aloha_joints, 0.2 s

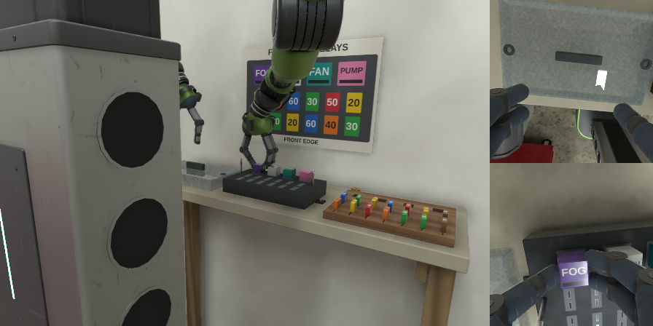R joints -34 20 60 33 -61 112, 497 110 915, 3 -6 -100, -1 -100 6, 20, tips 0 -17 143, 12 21 146, -12 21 145. L joints 27 -4 102 38 -112 72, 403 312 987, 4 1 -100, -1 -100 -1, 80, tips 0 50 145, 12 -48 147, -12 -48 147. Torso joints 834. Base. Camera -296 -344 1118, 83 52 -22, 54 -84 1
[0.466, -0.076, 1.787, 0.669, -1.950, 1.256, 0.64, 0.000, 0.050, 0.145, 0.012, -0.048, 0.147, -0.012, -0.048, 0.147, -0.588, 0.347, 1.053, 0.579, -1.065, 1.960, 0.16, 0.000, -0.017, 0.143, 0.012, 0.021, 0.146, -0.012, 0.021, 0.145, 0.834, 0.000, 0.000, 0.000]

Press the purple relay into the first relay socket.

[0.465, -0.074, 1.788, 0.670, -1.952, 1.259, 0.64, 0.000, 0.049, 0.146, 0.012, -0.048, 0.147, -0.012, -0.048, 0.147, -0.585, 0.341, 1.063, 0.580, -1.072, 1.959, 0.05, 0.000, 0.012, 0.128, 0.012, -0.007, 0.135, -0.012, -0.007, 0.135, 0.833, 0.000, 0.000, 0.000]
